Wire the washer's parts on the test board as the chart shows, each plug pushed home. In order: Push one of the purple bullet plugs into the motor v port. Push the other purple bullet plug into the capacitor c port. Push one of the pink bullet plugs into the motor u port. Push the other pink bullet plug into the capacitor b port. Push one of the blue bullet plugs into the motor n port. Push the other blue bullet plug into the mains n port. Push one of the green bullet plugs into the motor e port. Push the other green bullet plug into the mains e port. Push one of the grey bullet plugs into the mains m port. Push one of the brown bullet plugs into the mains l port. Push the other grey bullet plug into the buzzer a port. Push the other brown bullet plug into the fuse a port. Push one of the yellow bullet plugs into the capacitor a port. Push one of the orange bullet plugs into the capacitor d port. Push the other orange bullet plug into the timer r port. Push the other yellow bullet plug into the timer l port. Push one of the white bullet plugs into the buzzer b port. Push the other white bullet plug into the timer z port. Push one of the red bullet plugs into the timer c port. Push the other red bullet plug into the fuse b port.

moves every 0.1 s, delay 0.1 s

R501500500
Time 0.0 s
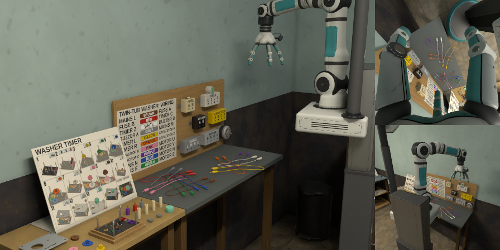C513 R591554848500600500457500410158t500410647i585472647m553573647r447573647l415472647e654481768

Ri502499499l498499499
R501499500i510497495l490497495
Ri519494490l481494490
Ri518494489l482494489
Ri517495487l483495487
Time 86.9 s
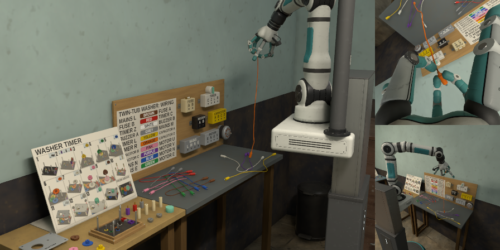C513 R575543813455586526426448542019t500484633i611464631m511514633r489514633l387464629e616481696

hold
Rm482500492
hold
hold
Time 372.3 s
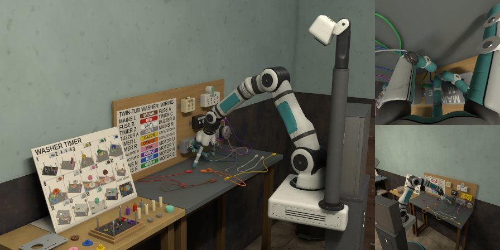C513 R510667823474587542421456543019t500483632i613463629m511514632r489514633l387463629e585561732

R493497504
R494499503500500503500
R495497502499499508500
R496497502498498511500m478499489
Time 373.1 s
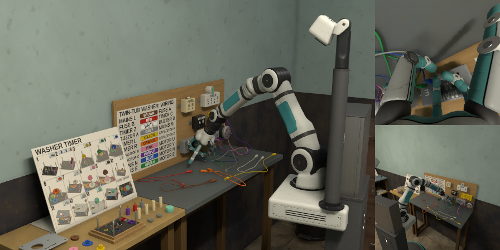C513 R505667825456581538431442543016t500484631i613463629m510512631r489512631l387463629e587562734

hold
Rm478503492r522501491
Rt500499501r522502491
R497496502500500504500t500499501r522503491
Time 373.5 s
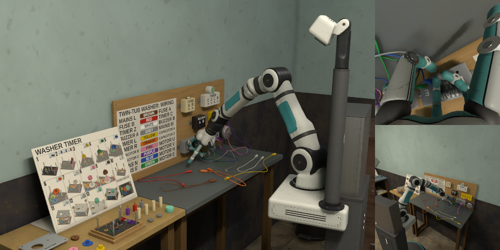C513 R505667825455581538431441543015t500484632i613463629m510512631r489511631l387463629e587562734

R496496503501500508500m478504491r523503491
R496496504501499510500t500499501r523504491
R495496505502499510500m478505492
R494496505504500509500t500499502r523505492
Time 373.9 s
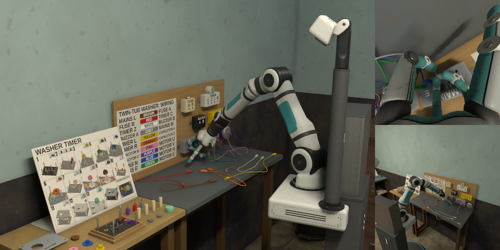C513 R504667825448577537437436543016t500483632i613463629m510511631r489511631l387463629e588561734

R494496506505500507500m477506493r523506493
R496497505m477507492r523507492
R495497505m477508493r524508493
R495497505
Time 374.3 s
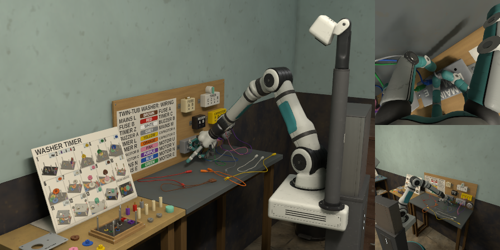C513 R503667826441570540443429540016t500482634i613463629m511511631r490510631l387463629e588562735

R495498504t500500499m476509494r524510494
R495498504m476510495r524511495
R495499504t500501499m476511495r524512495
Rm475512496r524513496
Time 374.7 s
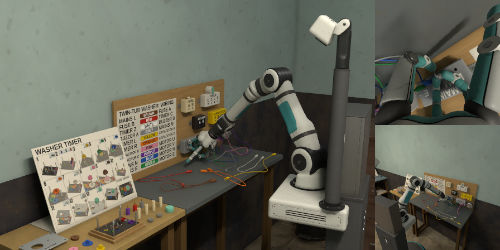C513 R503667827441570540443428540015t500482633i613463629m511510630r490510630l387463629e588562736

hold
Rm475513497r523514497
hold
R496499503t500498499m477516497r521517497
R498500501t500494499m480520497r518521498
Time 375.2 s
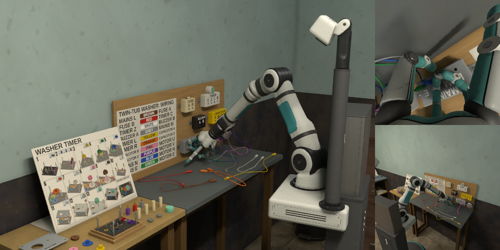C513 R503667827441570540443428540016t500483633i613463629m511511631r490510630l387463629e588562736

R499501500t500489499m483524497r515526498
R500500500t500490500m486525497r513527498
R500499500m487523498r512524498
R499497500t500498501m487520498r512521498
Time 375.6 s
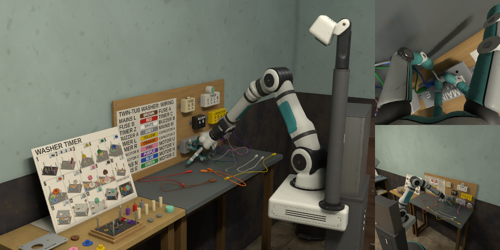C513 R505669825441570540443428540039t500471632i613463629m511524631r488524631l387463629e588562735

R499496501m489517499r513518498
R499495501m490514499r512515498
R499495500m490512500r512513499
R499495500m490510500r511511499
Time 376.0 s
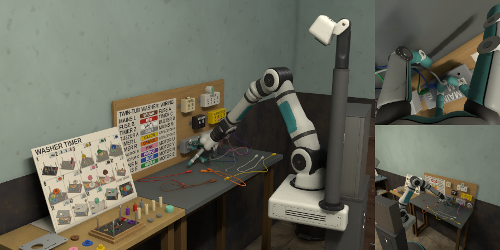C513 R505670825441570540443428540047t500470633i613463629m512530631r488531631l387463629e589562735

R500494500m491508501r511509500
R502493498m492506501r510507500
R505491495t500502499m502498500r498498500
R509487491500500499500i498501501m505494499r495494499l501500501
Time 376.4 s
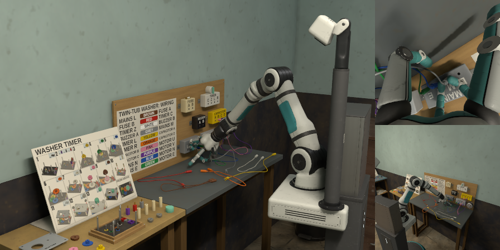C513 R506669824441570540443428540050t500471633i613463629m512533634r488533634l387463629e589561735

R512484487499501498500i498501502m505492498r495492498
R512484484498502497500i498501502m504495499r496494499l502501502
R510483483497503496500t500497501i502499499m502498500r498498500l500500499
R509484483496503495500t500499501m499497500r501497500l499500499
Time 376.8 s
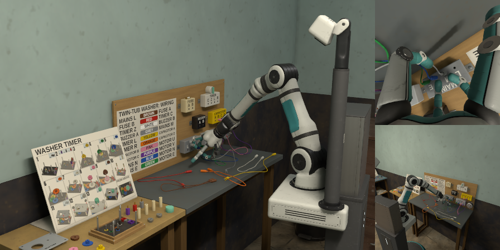C513 R510663819443572540441430542044t500472632i611464631m518526633r482526633l388463630e593557728

R509486485496503495500t500501500m498497500r502496500
R509487487496504495500t500500499i499500501r502497499l500500501
R509487487495504495500t500501500i500501500r501499500l499500500
R509487487495503494500i500500499m500499500r500499500
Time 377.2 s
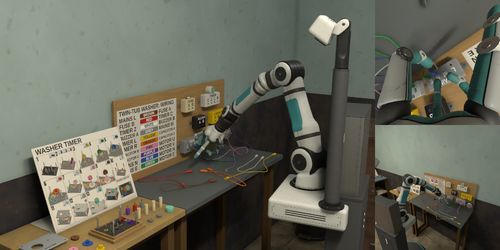C513 R514657813451578539439437548041t500472632i613463629m516523633r483523633l387463629e598553721

R513489485495503494500i501500499
R522495480495504494500
R530502475494504493500
R534507471490506489500
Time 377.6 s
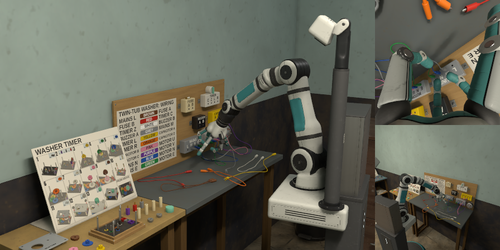C513 R522654804461585535436448557039t500472633i613463629m516522633r483522633l387464629e603550712

R533511470486508486500
R531515471484509485500
R528518473483509485500
R524520476483509486500
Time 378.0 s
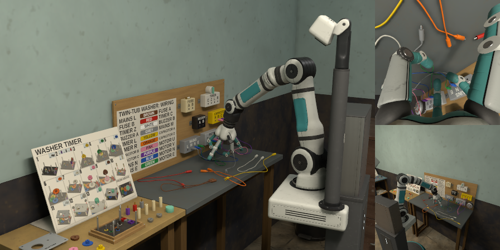C513 R535659793479595523436469570039t500472633i613463629m516522633r483522633l387464629e605550710

R519521480485507488500
R513522485489505492500
R508519491492503495500
R504510496496502497500
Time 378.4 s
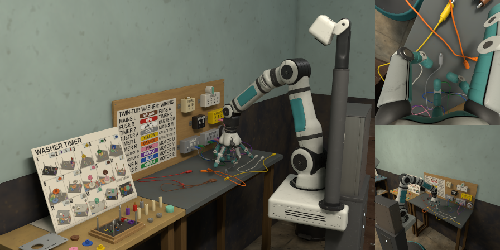C513 R544669783498600502441497581039t500472633i613463629m516522633r483522633l387464629e600552716

hold
hold
hold
R504501497503500496500
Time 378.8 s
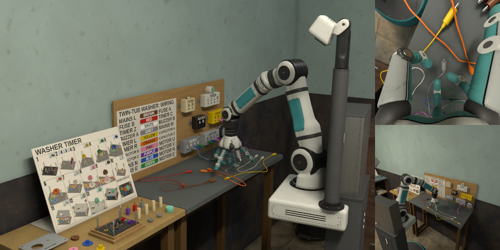C513 R545671783500600500442500582039t500472633i613463629m516522633r483522633l387464629e599552717

R507502495506499492500
R504504496507499491500
R501506498506500492500
R500507499505500493500
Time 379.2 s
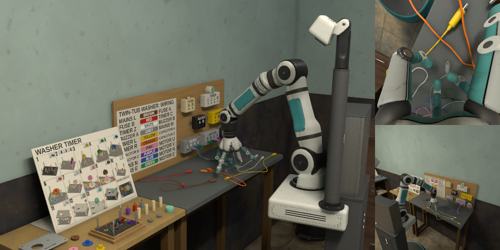C513 R547672781509599507442500581039t500472633i613463629m516522633r483522633l387464629e598552716

R500507499503500496500
R500505500501500498500
R500502500
R497500496
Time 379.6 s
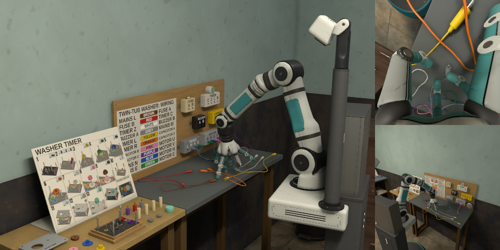C513 R547675781517598512442500581039t500472633i613463629m516522633r483522633l387464629e595553717

R494500493
R489499496
R485499501
R485499504
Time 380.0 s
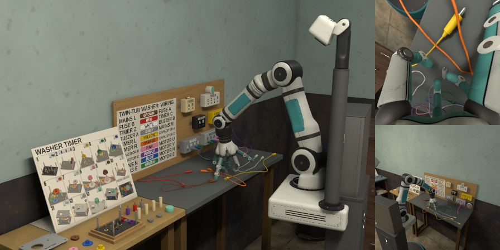C513 R543675779517598512442500581039t500472633i613463629m516522633r483522633l387464629e594553717

R487500504
R487499504
R486499504
R484499506
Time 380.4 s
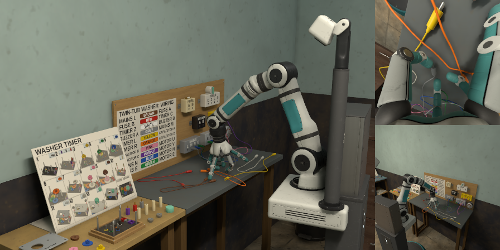C513 R536675781517598512442500581039t500472633i613463629m516522633r483522633l387464629e588556720

R483499508
R489500505
R497499502
R503494499
